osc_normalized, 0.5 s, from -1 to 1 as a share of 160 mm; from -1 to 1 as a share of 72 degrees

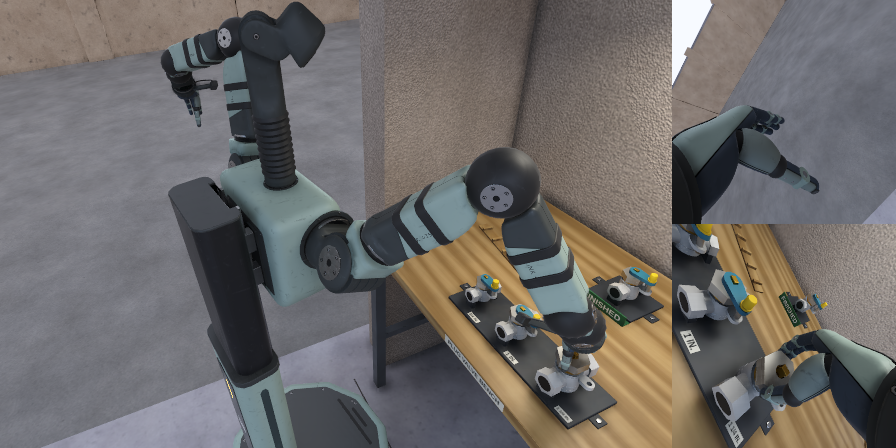R 389 -474 92, 0 -1 -100, 98 18 0, 45, tips 10 8 104, 20 65 105, 6 66 105, -8 37 46. L 74 630 319, 0 3 -100, -31 -95 -2, 81, tips 13 10 103, 18 -89 104, 3 -89 105, -11 -90 102. Base. Camera -239 -703 810, 41 70 -58, 84 -54 -7

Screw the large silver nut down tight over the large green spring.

[-0.007, -0.012, 0.013, -0.002, -0.001, -0.742, 0.25, 0.010, -0.001, 0.000, 0.000, 0.000, 0.000, 0.000, 0.000, 0.000, 0.000, 0.000, 0.000, 0.002, -0.002, 0.001, 0.000, 0.000, 0.000, -1.00, 0.000, 0.000, 0.000, 0.000, 0.000, 0.000, 0.000, 0.000, 0.000, 0.000, 0.000, 0.000, 0.001, 0.001, 0.001]
